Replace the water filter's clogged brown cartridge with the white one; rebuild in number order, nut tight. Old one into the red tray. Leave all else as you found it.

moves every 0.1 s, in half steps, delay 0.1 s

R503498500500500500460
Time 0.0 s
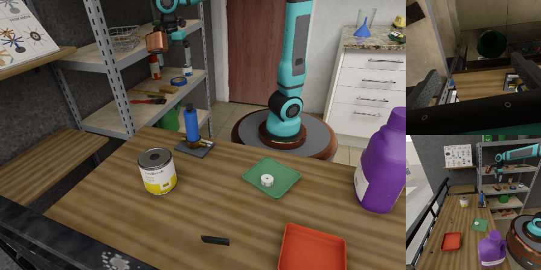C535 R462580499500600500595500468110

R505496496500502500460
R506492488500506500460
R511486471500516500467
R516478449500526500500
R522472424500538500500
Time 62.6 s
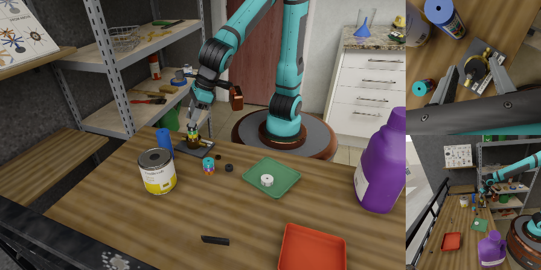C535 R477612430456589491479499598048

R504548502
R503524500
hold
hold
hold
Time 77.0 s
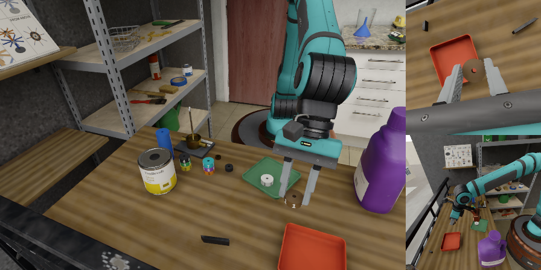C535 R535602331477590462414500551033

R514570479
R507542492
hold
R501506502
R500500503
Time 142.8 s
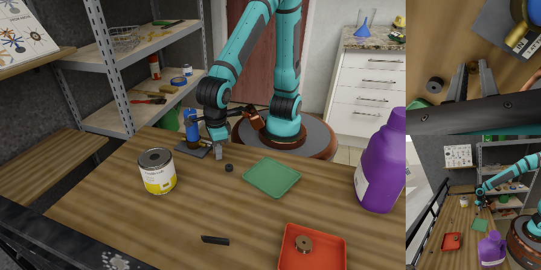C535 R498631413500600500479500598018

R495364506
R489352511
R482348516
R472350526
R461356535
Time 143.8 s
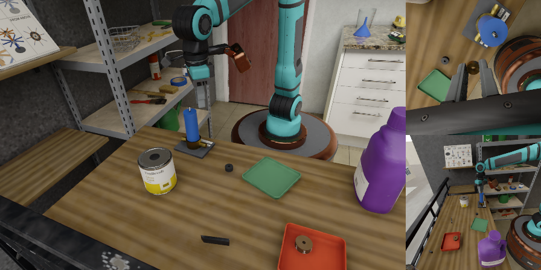C535 R485586425500600500479500598018

R460518536
R482518519
hold
hold
R501500502
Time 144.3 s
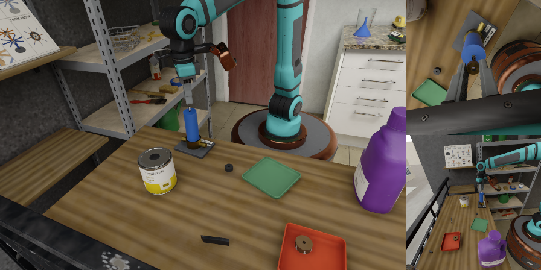C535 R478588430500600500479500598018

hold
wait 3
R503500500
R503504500
R501508502
R501512502
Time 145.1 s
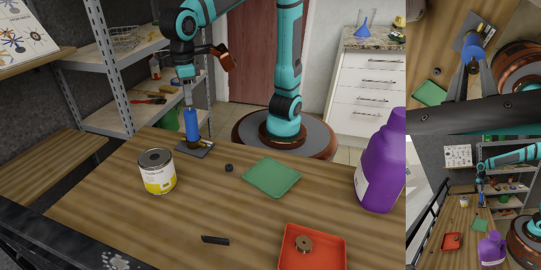C535 R478589430500600500479500598018

R501512502
R504512502
R504512502
R504510502
R501510502
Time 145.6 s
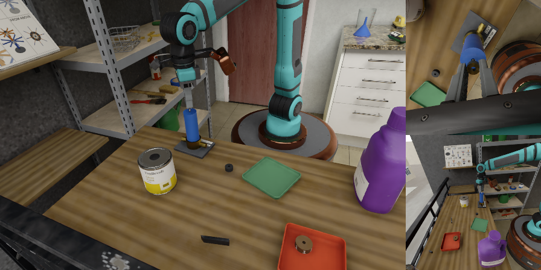C535 R478592431500600500479500598018

R501510502
R501512502
R503512500
R503512500
R503512500
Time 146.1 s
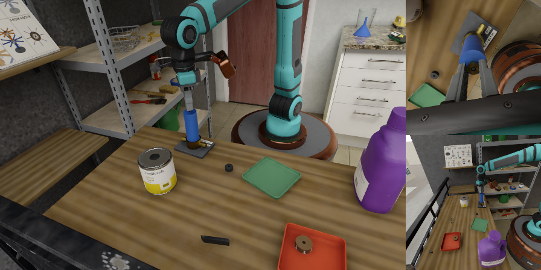C535 R478595430500600500479500598018

R503512500
R501510502
R501506502
hold
hold
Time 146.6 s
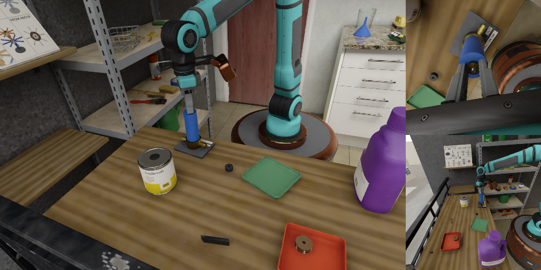C535 R478597430500600500479500598018

R503498500500500500514
hold
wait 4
R501494502
R501484502
R503470500
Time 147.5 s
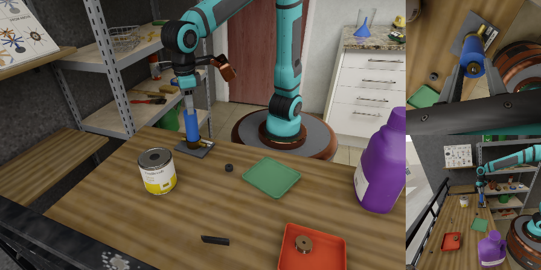C535 R478597430500600500479500598032

R509446495
R517428486500500500505
R541428458500496500500
R564442430500490500500
R586472402500486500500
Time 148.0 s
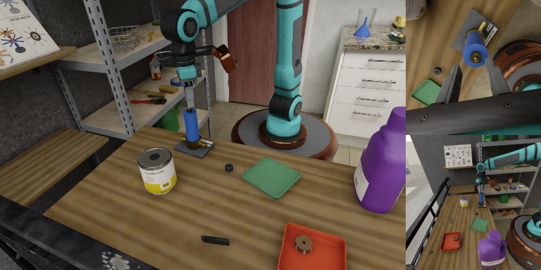C535 R481587428500600500478500598037

R596500389500482500500
R598534388500480500500
R593562395500480500500
R581592409
R569616426497490500500
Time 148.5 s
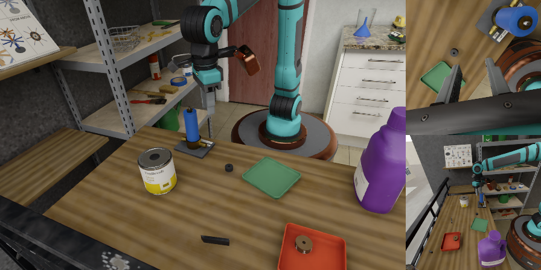C535 R497590408500600501467499595037

R553638444
R539646459
R528644474
R518634484
R509606493
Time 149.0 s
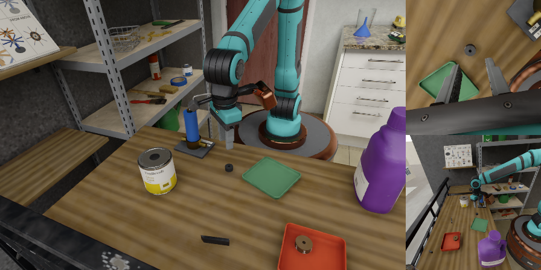C535 R506615398500600500464500593037

R506578498
R503544500500500500500
hold
hold
hold
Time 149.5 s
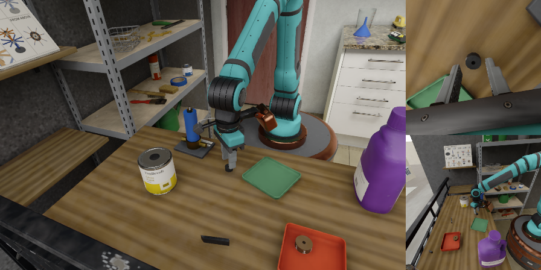C535 R507628397500600500464500593037

hold
R503506500
R503516500
R502528499
R500534500
R500530500
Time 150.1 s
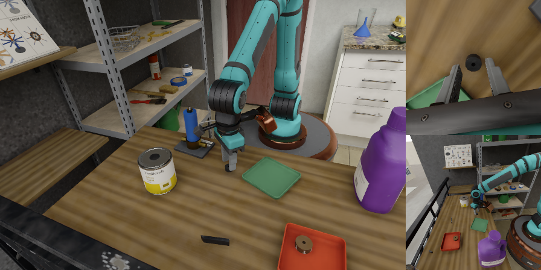C535 R507631397500600500464500593037

R501524502
hold
hold
R501500502
R501498502500500500483
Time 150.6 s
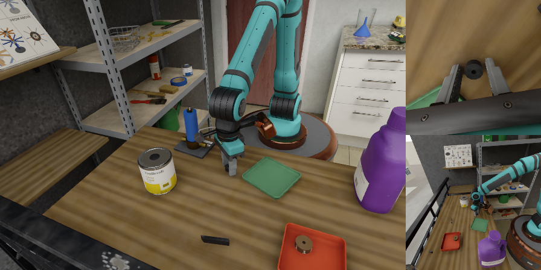C535 R507635397500600500464500593037

hold
hold
hold
hold
R501498502500500500493
R501498502500500500504
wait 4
R501484502
R501468502
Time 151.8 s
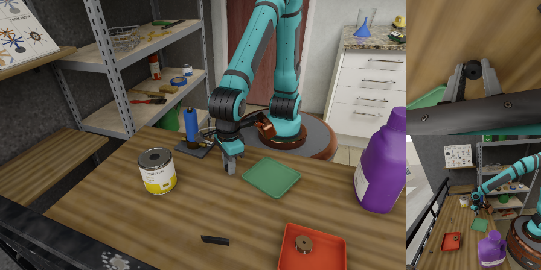C535 R507635397500600500464500593025

R501436502
R500406503
R496376508
R491356512
R484346522
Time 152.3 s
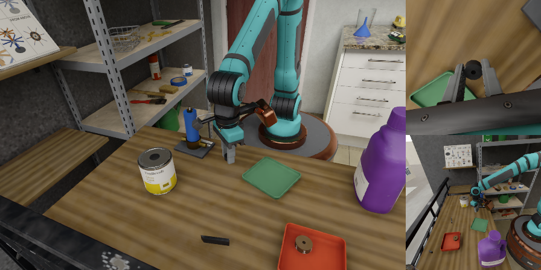C535 R506618398500600500464500593025

R476342531
R464348545500498500500
R451356558500496500500
R439376575500490500500
R424396592500486500500
